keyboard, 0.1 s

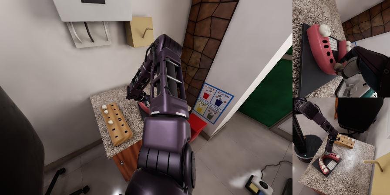R 31 468 479, 35 92 -18, 54 -3 84, 7, tips 13 25 104, 13 53 106, 5 38 53, -9 36 47, -18 35 43. Base. Head -69 39. Camera 542, 0 63 78, 100 0 0

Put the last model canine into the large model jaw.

> f1 x7 thumb 0 -3 2 index -1 3 1
